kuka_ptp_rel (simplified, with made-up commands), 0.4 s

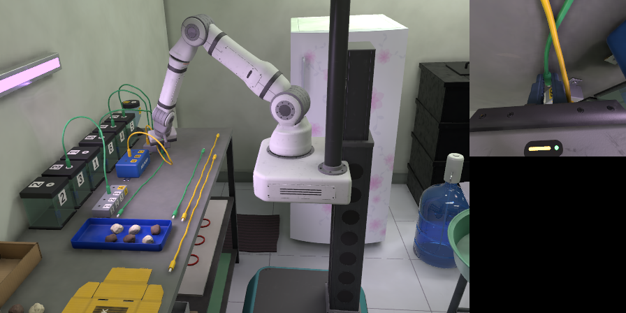R joints 15 48 108 -89 21 -53, 616 -228 816, 28 -44 -85, 84 54 0, 11. Torso joints 518. Base. Camera 7 1367 1518, 17 -90 -41, -99 -16 -5

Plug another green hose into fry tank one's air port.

PTP_REL {A1 2.13, A2 -8.54, A3 4.69, A4 21.34, A5 1.03, A6 -16.98}
GRIP(0.0)
